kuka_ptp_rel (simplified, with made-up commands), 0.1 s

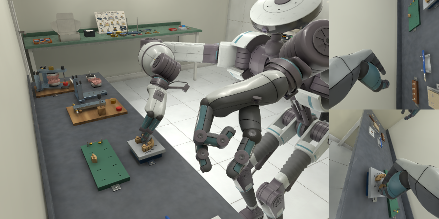R joints 128 44 -85 119 58 -59 17, 748 -16 64, 41 -12 -90, 49 86 11, 1, tips 22 43 153, 24 74 155, 9 55 82. L joints 145 72 -85 110 67 -61 -14, 807 422 263, 54 46 -70, -71 70 -8, 10, tips 21 -36 153, 23 -80 155, 9 -55 93. Torso joints 268. Base. Camera 1046 670 527, -43 -79 -44, -88 48 0

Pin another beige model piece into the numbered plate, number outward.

R: PTP_REL {A1 -0.15, A2 0.00, A3 -0.03, A4 0.00, A5 -0.17, A6 0.06, A7 0.03}
R: GRIP(0.3)
R: SET_thumb({thumb_x -0.6, thumb_y -2.5, thumb_z 1.0})
R: SET_index({index_x -0.5, index_y 2.5, index_z 0.9})
L: GRIP(10.1)
